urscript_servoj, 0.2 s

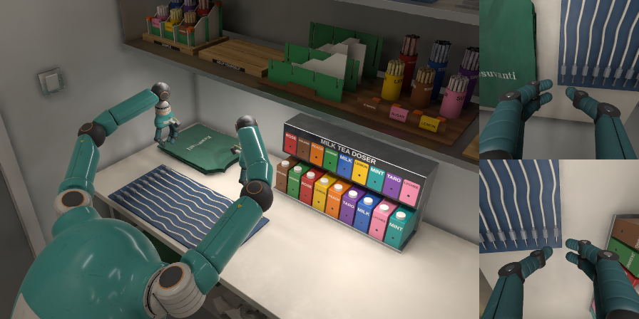R joints 132 32 -76 53 97 -102 49, 619 -28 145, 5 -7 -100, 100 2 5, 19, tips 0 -18 146, 12 18 146, -12 18 146. L joints 119 76 -70 65 92 -104 18, 610 414 150, 7 7 -100, -100 -2 -7, 19, tips 0 19 145, 12 -18 146, -12 -18 146. Torso joints 368. Base. Camera -341 -795 1060, 63 54 -55, 65 -76 0
servoj([2.3033, 0.5557, -1.3259, 0.9168, 1.6865, -1.7879, 0.8506]) # right
rq_move(216) # right
set_thumb([0.000, -0.018, 0.146]) # right
set_index([0.012, 0.018, 0.146]) # right
set_middle([-0.012, 0.018, 0.146]) # right
servoj([2.0699, 1.3308, -1.2144, 1.1330, 1.6041, -1.8098, 0.3056]) # left
rq_move(216) # left
set_thumb([0.000, 0.019, 0.145]) # left
set_index([0.012, -0.018, 0.146]) # left
set_middle([-0.012, -0.018, 0.146]) # left
set_torso([0.368])
set_base([0.000, 0.000, 0.0000])

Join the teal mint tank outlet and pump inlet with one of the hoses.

set_thumb([0.000, -0.019, 0.146]) # right
set_index([0.012, 0.018, 0.147]) # right
set_middle([-0.012, 0.018, 0.147]) # right
servoj([2.0706, 1.3290, -1.2151, 1.1293, 1.6034, -1.8097, 0.3038]) # left
